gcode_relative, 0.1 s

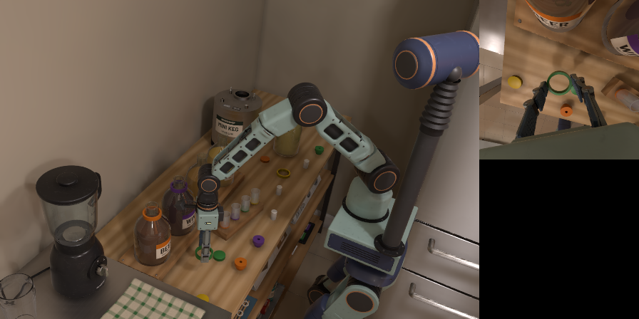R 437 310 83, 0 1 -100, 59 -81 -1, 57. Base. Camera -106 1317 1219, 34 -75 -56, -88 -47 9

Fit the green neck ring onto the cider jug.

G91 G1 X8.7 Y-15.0 Z15.1 A0.1 B-0.1 C-2.2 S53.9
